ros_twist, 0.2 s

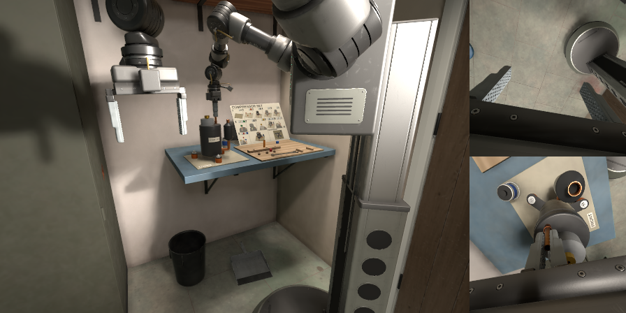R 513 -456 242, 0 0 -100, -47 88 0, 9. L 402 300 283, 0 0 -100, -73 -69 0, 110. Base. Camera 145 687 356, 22 -93 -28, -97 -22 -3

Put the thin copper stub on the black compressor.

right_twist: {linear: {x: 0.003, y: 0.001, z: -0.034}, angular: {x: 0.00, y: 0.00, z: 0.00}}
right_gripper: {position: 0.000}
left_twist: {linear: {x: 0.000, y: 0.000, z: 0.000}, angular: {x: 0.00, y: 0.00, z: 0.00}}
left_gripper: {position: 0.110}
cmd_vel: {linear: {x: 0.000, y: 0.000}, angular: {z: 0.00}}
